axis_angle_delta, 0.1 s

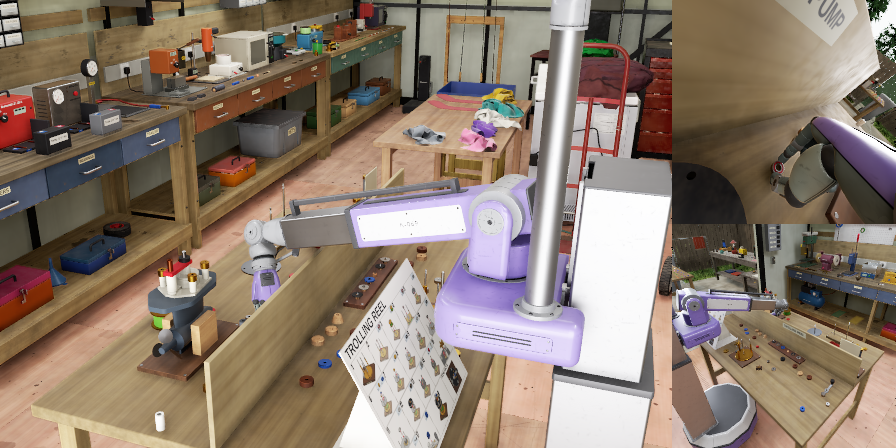R 594 -30 15, -6 -3 -100, -50 86 0, 1, tips 15 33 122, 16 63 122, 6 34 78, -8 30 71, -17 31 63. Base. Camera -128 1430 907, 34 -87 -36, -93 -36 0

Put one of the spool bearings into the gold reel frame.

position: 2.2 -1.4 0.0; rotation: 0.50 -0.87 0.00 1.3; gripper: 0.0; thumb: 0.0 0.3 -0.1; index: 0.0 -0.3 -0.1; middle: 0.0 0.0 0.1; ring: 0.0 0.0 0.0; little: 0.1 0.0 0.0
